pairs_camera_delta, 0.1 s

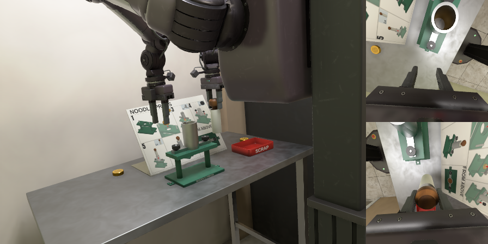R 136 -68 1171, 11 97 19, -57 -9 81, 45. L -77 -6 972, 11 97 20, 76 4 -65, 44. Base. Camera 421, -11 -97 -20

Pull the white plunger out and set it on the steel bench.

R: position x=+18 y=+39 z=+24 rotation rx=+0.2 ry=+0.0 rz=+0.0 grip=-15 | L: position x=+13 y=-3 z=+11 rotation rx=+2.8 ry=+25.1 rz=+5.1 | base forward=+0 left=+0 turn_left=+0.0
